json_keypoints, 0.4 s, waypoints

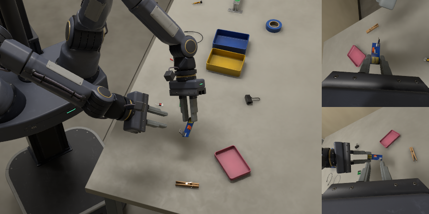R 499 240 172, 24 76 -60, 72 -56 -41, 26. L 495 344 106, 62 -28 -74, -77 -40 -50, 24. Camera 1252 -209 1275, -55 33 -77, 53 85 -2
{"right": {"points": [470.3, 148.6, 244.3, 482.7, 252.5, 181.2, 515.6, 227.1, 162.5]}, "left": {"points": [420.9, 377.2, 194.8, 477.8, 335.2, 95.4, 511.7, 352.5, 117.2]}}

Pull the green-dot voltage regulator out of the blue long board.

{"right": {"points": [477.0, 201.6, 219.0, 494.2, 301.5, 150.9, 525.2, 273.4, 132.8]}, "left": {"points": [404.1, 366.8, 204.2, 486.7, 358.6, 116.9, 500.3, 363.7, 131.7]}}
